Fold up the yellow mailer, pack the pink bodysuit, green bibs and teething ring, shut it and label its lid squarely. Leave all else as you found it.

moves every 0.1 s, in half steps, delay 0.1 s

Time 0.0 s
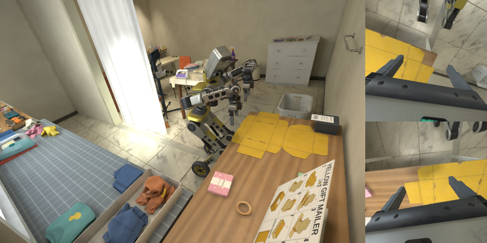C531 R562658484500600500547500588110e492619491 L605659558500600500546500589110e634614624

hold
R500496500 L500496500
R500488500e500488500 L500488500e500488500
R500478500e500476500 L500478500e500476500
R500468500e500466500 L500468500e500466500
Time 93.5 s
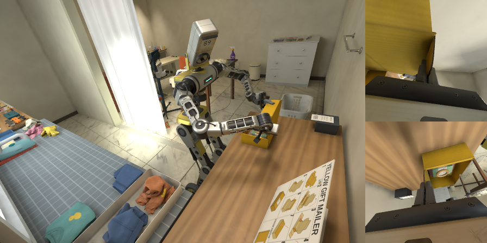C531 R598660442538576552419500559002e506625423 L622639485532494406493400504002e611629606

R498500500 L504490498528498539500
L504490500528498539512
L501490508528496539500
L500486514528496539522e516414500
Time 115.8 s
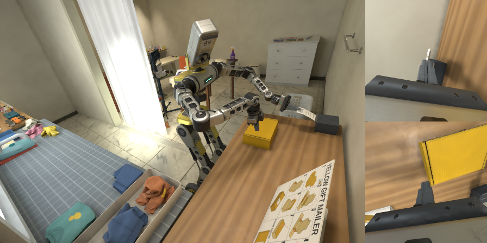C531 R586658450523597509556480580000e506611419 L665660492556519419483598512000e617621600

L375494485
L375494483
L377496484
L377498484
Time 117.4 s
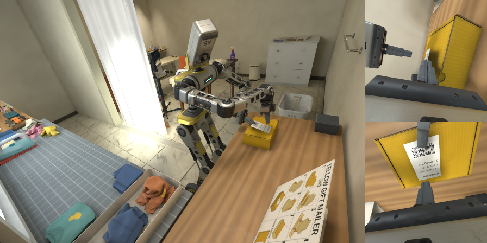C531 R611664472511599492558500582000e541611442 L595672485556519419483598512000e609643583

L498506502
hold
hold
hold
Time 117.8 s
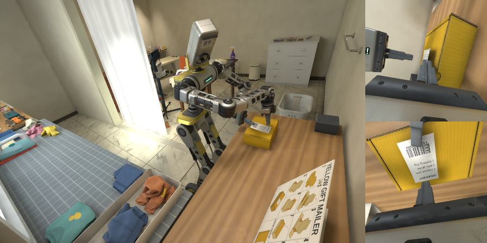C531 R612666473511599492558500582000e542612443 L594674485556519419483598512000e608644583

R494534501e498512500
R490564503e494524499
R494562503
R498540502
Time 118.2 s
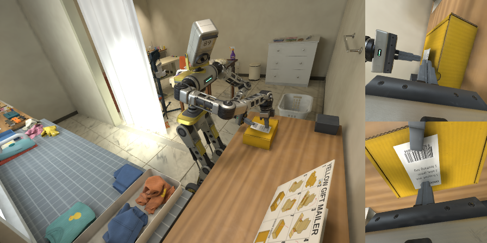C531 R610675473511599492558500582000e541614443 L594674485556520419483598512000e608644583

R500520500
R500514500 L500500500500500502512
L498496502
L495492505500500500500
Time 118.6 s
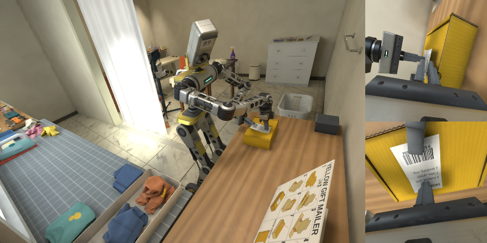C531 R610677473512599492558500582000e541616444 L594673485556520419483598512012e608644583

L490494513
L483496522
L480496530
R500510498 L488494533500502500500
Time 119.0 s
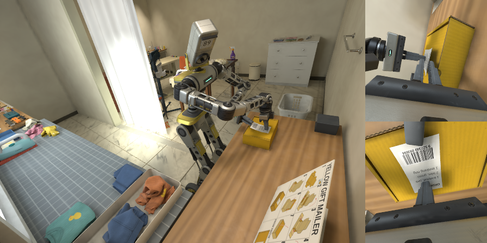C531 R610677474511599492558500582000e541616444 L592672489556520419483598512012e608644585

R500496500 L515484548500510500500e519456559
R494482503 L547472562500518500503e531416594
R472480519 L563466568500522500500e523396617
R452494533 L563464568500524500500e500394623
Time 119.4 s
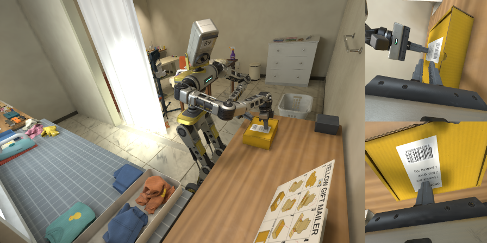C531 R609675474511599492558500582000e541616443 L597668500548520415484598514015e611636598

R461516528 L563464568498524500500e478398618
R485530510 L559468565500522500500e464410603
R498524502500500500500 L537482543502514500500
R500510500
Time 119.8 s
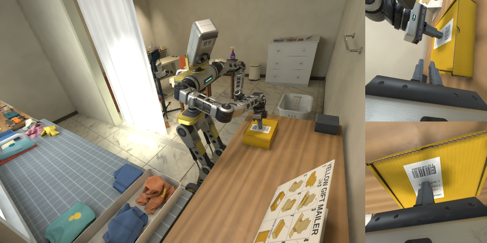C531 R603677479512599492558500582000e538617441 L610661514534520408487598516015e608614622

R500496502 L504502498
R493482505
R471480521
R450492534 L498500500
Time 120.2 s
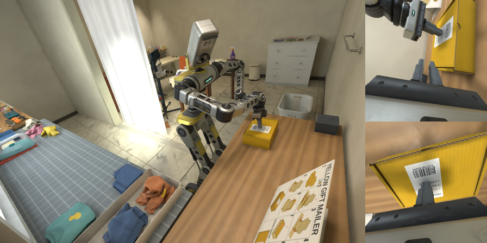C531 R602675480512599492558500582000e538617440 L610661514532520408487598516015e606612625

R461516526
R485530510
R498524502
R500506502
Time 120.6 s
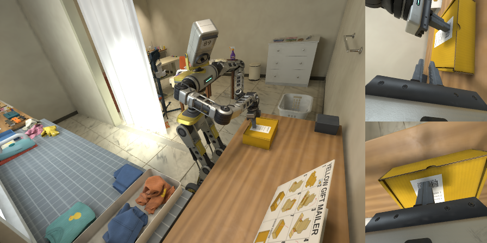C531 R595678484512599492558500582000e536619439 L610660514533520408487598516015e606612625

R500484502
R500460502
R502462500
hold
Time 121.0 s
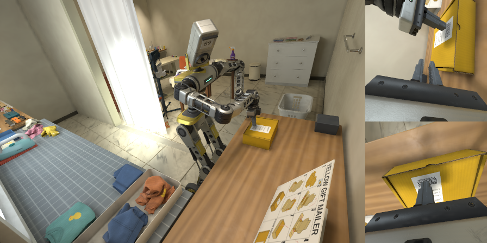C531 R595672484512599492558500582000e536618439 L610661514533520408487598516015e606612625

R500500498
hold
R495496493500500500519e495488491
R470480464504500496500
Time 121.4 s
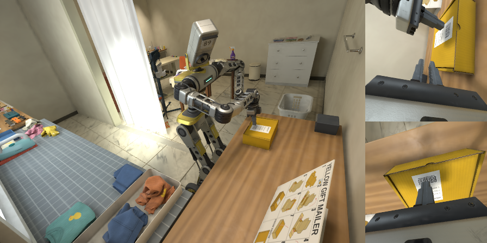C531 R595672484512599492557500582000e536617439 L610661514533520408487598516015e606612625

R444462431511500493539
R429452415513500491500
R429452415513500491519
R429452415511500491500
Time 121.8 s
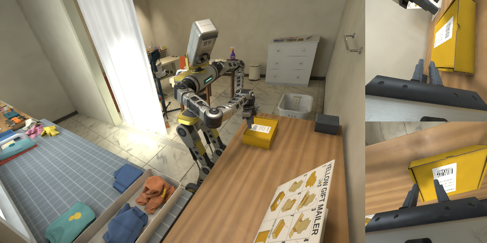C531 R583664470517599499557491581054e522613426 L610661514533520408487598516015e606612625

R433456420511500493500
R456470447506500497500
R482488478504500498500
hold
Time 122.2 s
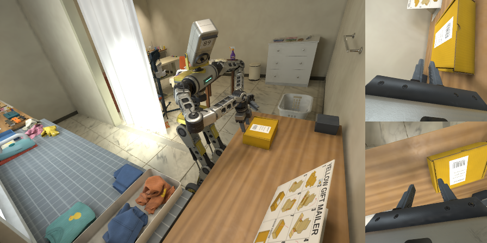C531 R571656456522597506557483581058e499610416 L610661514533520408487598516015e606612625

R500500500500500500503
R500500500
hold
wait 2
L514486532500500500522
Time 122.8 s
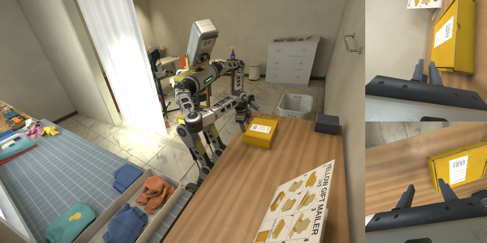C531 R571656456522597506557482581061e497610416 L610661514533520408487598516015e606612625

L529472564500500500540
L535466581500500500525
L532468574500500500505
L521480547
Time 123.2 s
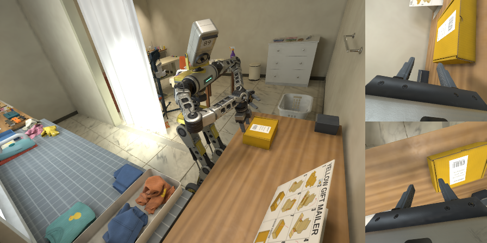C531 R571656456522597506557482581061e497610416 L615656525533520408487598516058e598604635

L510492519
L504498504
hold
hold
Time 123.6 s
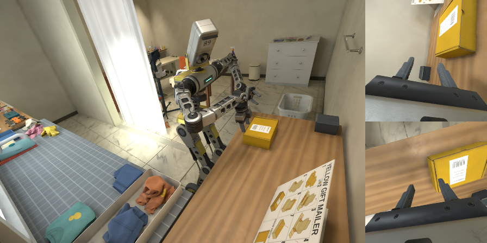C531 R571656456522597506557482581061e497610416 L618653532533520408487598517060e592599640

hold
hold
hold
hold
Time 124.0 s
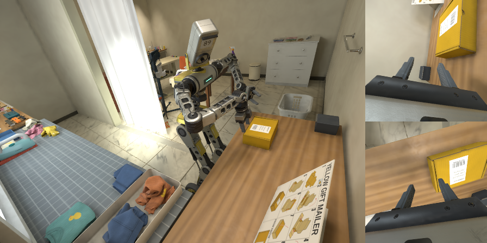C531 R571656456522597506557482581061e497610416 L618653532533520408487598516060e592599640

hold
hold
hold
hold
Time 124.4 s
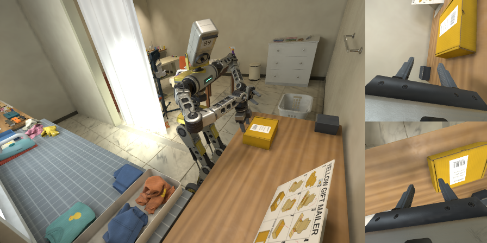C531 R571656456522597506557482581061e497610416 L618653532533520408487598516060e592599640

done
